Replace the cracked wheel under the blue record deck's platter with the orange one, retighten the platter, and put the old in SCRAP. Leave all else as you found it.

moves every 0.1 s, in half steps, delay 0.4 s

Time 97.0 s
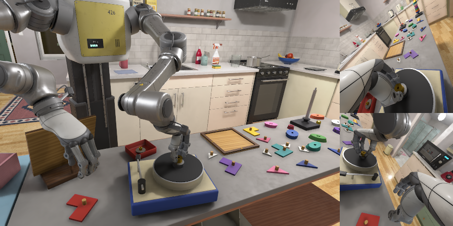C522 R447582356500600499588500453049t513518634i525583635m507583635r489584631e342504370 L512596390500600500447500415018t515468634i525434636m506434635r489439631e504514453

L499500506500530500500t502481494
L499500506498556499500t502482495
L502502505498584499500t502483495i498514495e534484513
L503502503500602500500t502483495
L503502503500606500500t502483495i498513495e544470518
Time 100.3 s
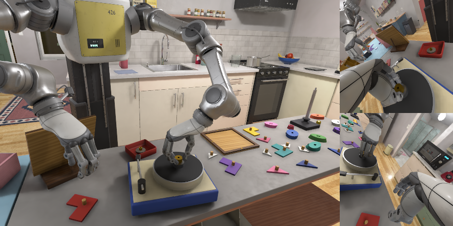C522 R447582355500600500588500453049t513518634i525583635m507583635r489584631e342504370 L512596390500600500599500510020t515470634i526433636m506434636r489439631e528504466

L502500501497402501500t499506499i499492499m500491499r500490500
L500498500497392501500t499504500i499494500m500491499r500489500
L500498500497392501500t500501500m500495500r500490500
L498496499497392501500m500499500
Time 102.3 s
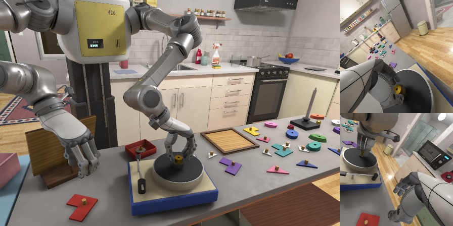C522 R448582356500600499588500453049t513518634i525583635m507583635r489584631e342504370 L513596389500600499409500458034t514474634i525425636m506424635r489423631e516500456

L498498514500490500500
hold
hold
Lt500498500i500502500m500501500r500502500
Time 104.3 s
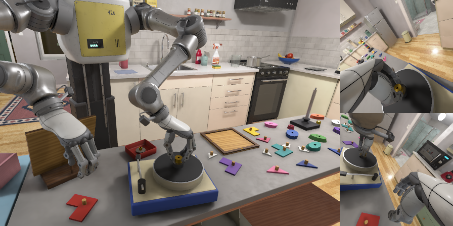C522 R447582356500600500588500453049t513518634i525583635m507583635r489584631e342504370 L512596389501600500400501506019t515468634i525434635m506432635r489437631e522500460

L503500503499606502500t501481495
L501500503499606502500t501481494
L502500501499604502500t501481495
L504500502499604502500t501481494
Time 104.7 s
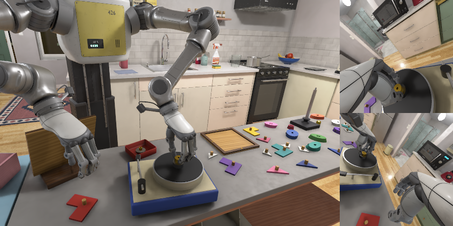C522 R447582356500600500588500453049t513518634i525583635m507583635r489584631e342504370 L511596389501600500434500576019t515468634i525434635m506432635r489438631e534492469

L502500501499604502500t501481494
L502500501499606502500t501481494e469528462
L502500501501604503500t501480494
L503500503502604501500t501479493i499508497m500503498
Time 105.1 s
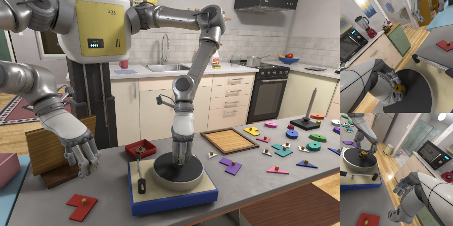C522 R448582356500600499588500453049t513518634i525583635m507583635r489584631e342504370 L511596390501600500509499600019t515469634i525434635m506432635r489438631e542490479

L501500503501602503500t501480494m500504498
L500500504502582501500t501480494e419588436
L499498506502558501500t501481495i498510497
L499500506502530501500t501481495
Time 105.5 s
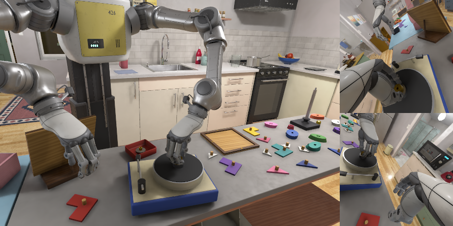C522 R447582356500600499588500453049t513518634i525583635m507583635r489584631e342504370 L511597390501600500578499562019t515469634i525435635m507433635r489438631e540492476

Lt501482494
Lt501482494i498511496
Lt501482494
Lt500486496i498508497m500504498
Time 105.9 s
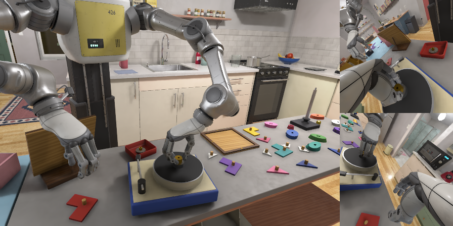C522 R447582355500600500588500453049t513518634i525583635m507583635r489584631e342504370 L512597390500600500599500512019t516468634i526433635m507432635r489438631e529502467

Lt500495499i499503500m500501500
L497498505500496500500t500501500i500499500m500499500
L497498505500494500500r500499500
L499500506500490500500i500499500m500499500r500498500
L499500506498474499500t500500499i500499500m500498500
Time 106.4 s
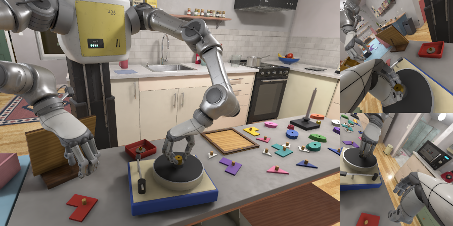C522 R447582356500600499588500453049t513518634i525583635m507583635r489584631e342504370 L512597390500600500600500510019t516468634i525433635m507432635r489438631e527503465

L497500505498452499500t500502500i500497500m500496500r500496500
L500500504498426499500t499505500i500492500m500494500r500492500
L501500503497406501500t499505500i500493500r500489500
L500500504497396501500r500491500
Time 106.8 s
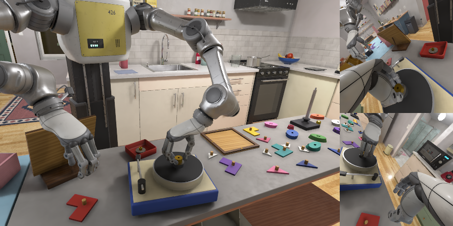C522 R447582355500600500588500453049t513518634i525583635m507583635r489584631e342504370 L512597390500600501599500516023t515470634i525432636m507431635r489436631e528502466

L500500504499394502500t500501500
L498498504497394501500t500499500
L499500502498394499500
L499500502498394499500
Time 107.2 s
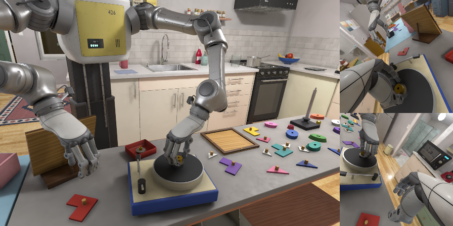C522 R447582356500600500588500453049t513518634i525583635m507583635r489584631e342504370 L512597389501600500572499569034t514475634i525425636m507425635r489427631e539495475

L501502503498394499500t500499500e457504450
L502502505501394498500e457528454
L502504510501394498500e443534441
L498502508501394498500e430528433
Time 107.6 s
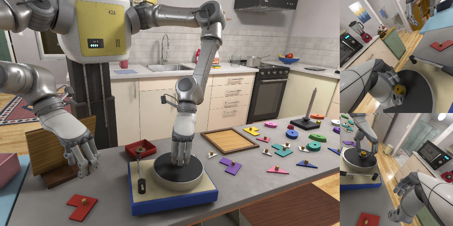C522 R447582356500600500588500453049t513518634i525583635m507583635r489584631e342504370 L511596389499600500500500600034t514475634i525424636m507424635r489424631e541486477

L497502505501394498500e423540432
L498502504502394496500
L497502505503394499500e418556443
L497500505503394499500
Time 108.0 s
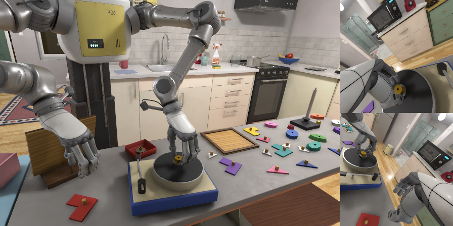C522 R448582356500600499588500453049t513518634i525583635m507583635r489584631e342504370 L512596389499600499428500569034t514474634i525424636m507424635r489424631e534488469

L497500505501394498500e409562454
L498502508501394498500
L498500510502398501500
L497500512502416501500
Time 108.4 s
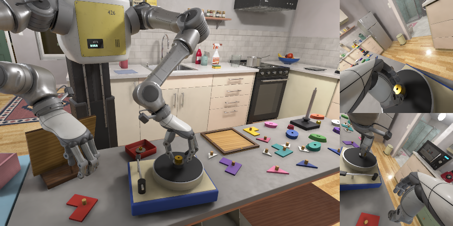C522 R447582355500600500588500453049t513518634i525583635m507583635r489584631e342504370 L512596389500600499400499496034t514474634i525424636m507424635r489424631e522494459

L497500512500440500500
L497500512500468500500
L498500514
hold
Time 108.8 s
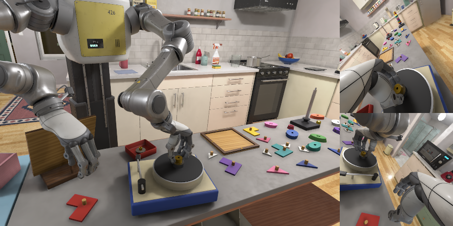C522 R447582355500600499588500453049t513518634i525583635m507583635r489584631e342504370 L512596389500600500425500433034t514474634i525424636m507424635r489424631e509505453

hold
hold
hold
L498496508
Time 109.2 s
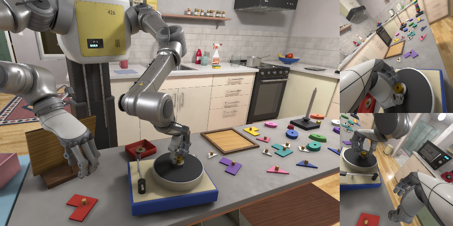C522 R447582356500600499588500453049t513518634i525583635m507583635r489584631e342504370 L512597390500600500448500415034t514474634i525424636m507424635r489424631e503509451

hold
hold
hold
Lt501497500i499504500m500503500r500504500
L499498511500502500500t501495500i499506500m500504500r500505500
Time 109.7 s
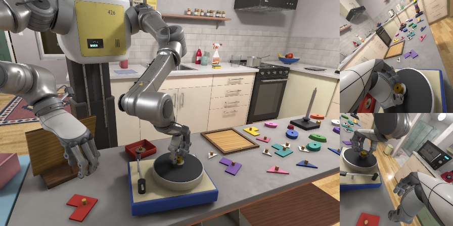C522 R447582355500600500588500453049t513518634i525583635m507583635r489584631e342504370 L512596389500600500447500415034t514474634i525424636m507424635r489424631e502509451

Li500506500m500504500r500505500
L499498513500504500500t501496500i500506500m500504500r500505500
Lt501496500i500506500m500504500r500505500
L499500511498508499500i500501499m500505500r500505500
L500500509498526499500t500499500i500503499m499500500r500505500
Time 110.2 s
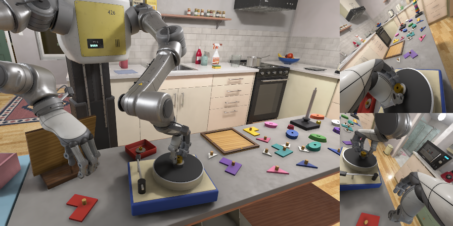C522 R447582356500600499588500453049t513518634i525583635m507583635r489584631e342504370 L512596389500600500447500415031t515473634i525426636m507426635r489426631e502509451

L501500507500548500500t500493498i499506498m500501499
L500500504500574500500t501486496i499510498m500502499
L501500503498594499500t502481494i499511497m500505498
L501500503498602499500t501483495
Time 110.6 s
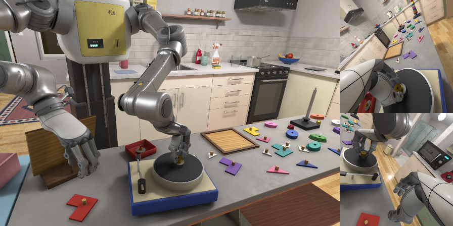C522 R447582356500600499588500453049t513518634i525583635m507583635r489584631e342504370 L512596389500600500443500418022t515469634i525431636m507430635r489433631e503509451

L500500504500604500500t501482495i498510497m500506498r500501500
L503500503500604500500t501482495i498510497e542472524
L503500503500604500500t501482494
L503500503499604502500t501481494e547476537
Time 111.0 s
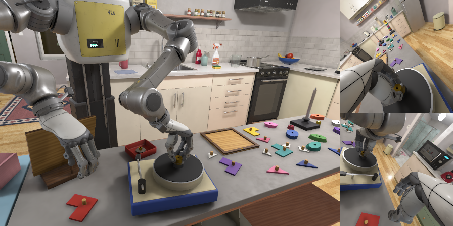C522 R447582355500600500588500453049t513518634i525583635m507583635r489584631e342504370 L512596389501600500409500458019t516467634i525434635m506430635r489436631e514503455

L504500502499606502500t501481494
L504500502499606502500t501481494i499509497e540486538
L504500502499604502500t501482494
L504500502499604502500t501481494e523496526
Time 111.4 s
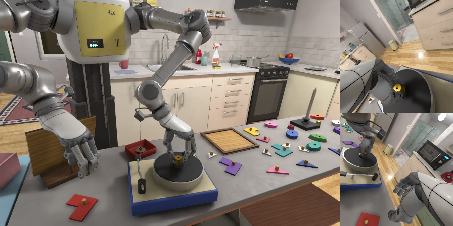C522 R447582356500600500588500453049t513518634i525583635m507583635r489584631e342504370 L511596389501600500406501535019t516468634i525434635m506431635r489437631e527495463

L504500502499606502500t501481494
L504500500499606502500t501481495i498507498m500504499
L504500500499604502500t501481494
L504500500499604502500t501480494m500503499
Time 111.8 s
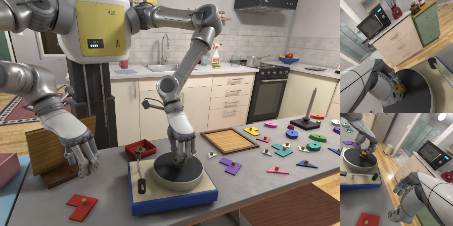C522 R447582356500600499588500453049t513518634i525583635m507583635r489584631e342504370 L511596389501600500451500587019t515468634i525435635m506432635r489437631e538490474

L503500499499604502500t501480494i499508497
L503500499499604502500t501481494
L502500501502602501500t501481494e423586434
L501500503502584501500t501480494e421596446
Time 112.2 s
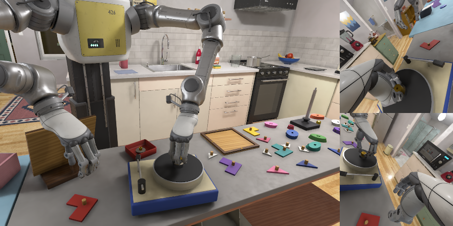C522 R447582356500600499588500453049t513518634i525583635m507583635r489584631e342504370 L511597390501600500538499592019t515469634i525435635m506432635r489437631e542489478

L500500504502558501500t501481494
L498500504502530501500t501481494
Lt501482494
Lt501482494i498510497
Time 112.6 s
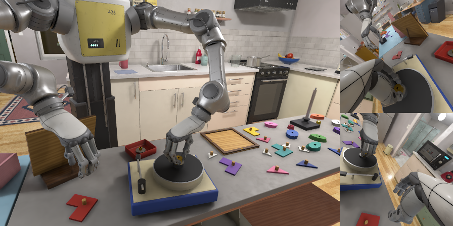C522 R447582356500600499588500453049t513518634i525583635m507583635r489584631e342504370 L512597390501600499593500537019t515468634i525435635m506432635r489437631e534497470

Lt501482494
L498500508500500500500t501482494
Lt501482494m500505498
Lt500482495i499510497
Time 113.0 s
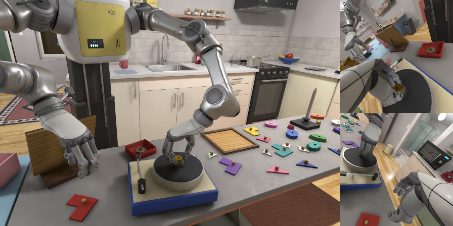C522 R447582356500600499588500453049t513518634i525583635m507583635r489584631e342504370 L512597390500600500600500510019t516468634i525434635m507432635r489437631e527503465

Lt500482495
Lt500484496i499508498m500504499
L497500505500496500500t500493498i499503499m500502499
L497500503t500500499i499500500m500499500
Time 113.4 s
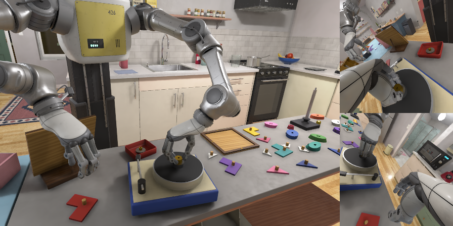C522 R447582355500600500588500453049t513518634i525583635m507583635r489584631e342504370 L512597390500600500600500509019t516467634i525434635m506431635r489437631e527503465

L497500503498494499500t500501500i500499500r500499500e475538486
L497500503498492499500i500499500m500499500r500498500e479536493
L500502504500476500500t500499500i500499500m500498500
L500500504500458500500t500501500i499498500m500497500r500497500
L500500504498432499500t499504499i499493499m500494500r500493500
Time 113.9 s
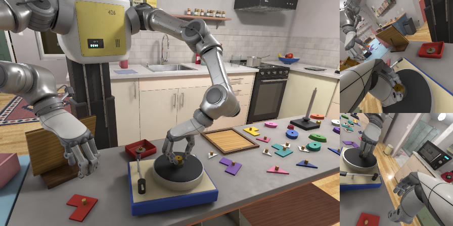C522 R447582356500600499588500453049t513518634i525583635m507583635r489584631e342504370 L512597390500600501599500510020t515469634i525433636m507431635r489437631e527503465

L500500504497408501500t499505499i500492499m500496500r500490500
L500498504497396501500t499504500i500494500r500490500
L500498504497394501500t500501500r500494500
L497498501497394501500t500499501
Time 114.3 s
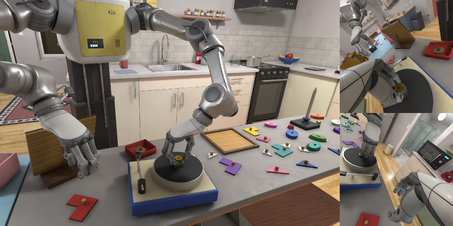C522 R447582355500600500588500453049t513518634i525583635m507583635r489584631e342504370 L512597389501600500596499528025t515471634i525431636m507429635r489435631e532502469

L497500501497392501500i500501500m500499500
L499500502498394499500e453464439
L504500502498394499500e456498447
L504502506501394498500e465536462
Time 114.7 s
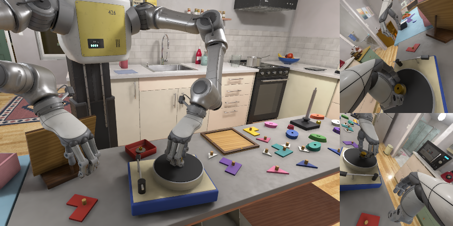C522 R448582356500600499588500453049t513518634i525583635m507583635r489584631e342504370 L511597389500600500552500585035t514476634i525424635m507425635r489424631e542493479

L502504510503394499500
L500504509503394499500e433536434
L500502504502394496500e423532432
L497498501502394496500
